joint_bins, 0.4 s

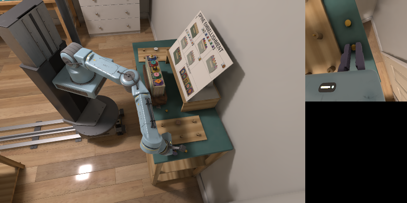R joints 9 85 -78 54 -34 -93 -58, 759 -327 819, 61 19 -77, 30 -95 0, 13. Torso joints 462. Base. Camera 699 -619 1670, -13 54 -83, 96 29 4

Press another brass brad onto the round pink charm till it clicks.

120 116 126 143 125 118 131 0 127 128 128 128
